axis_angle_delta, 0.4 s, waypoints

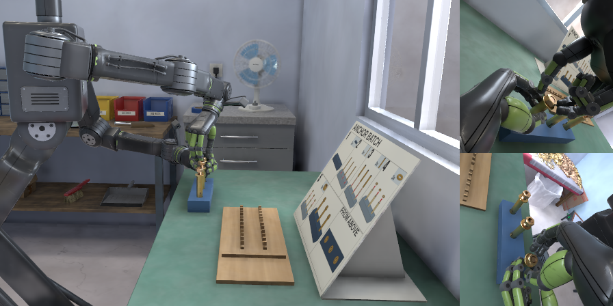R 438 20 115, -3 1 -100, -69 -72 2, 31, tips 15 24 124, 24 69 126, 6 69 125, -10 40 65, -21 39 60. L 439 21 79, -14 -98 -14, -99 14 0, 11, tips 15 -32 124, 24 -58 125, 6 -59 125, -10 -43 56, -22 -41 51. Base. Camera 186 -1312 441, 24 94 -23, 97 -24 2

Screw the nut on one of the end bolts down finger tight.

right position: -0.1 -0.1 0.0; rotation: 0.02 -0.01 1.00 48.6; gripper: 3.0; thumb: 0.0 -0.1 0.0; index: 0.0 0.0 0.0; middle: 0.0 0.0 0.0; ring: 0.0 0.1 -0.1; little: 0.0 0.0 0.0
left position: 0.0 0.0 -0.2; rotation: 0.95 0.30 -0.01 0.2; gripper: 0.0; thumb: 0.0 -1.8 -0.6; index: -0.1 1.0 -0.4; middle: -0.1 0.8 -0.4; ring: 0.0 0.0 0.0; little: 0.0 0.0 0.0
base: 0.0 0.0 0.0
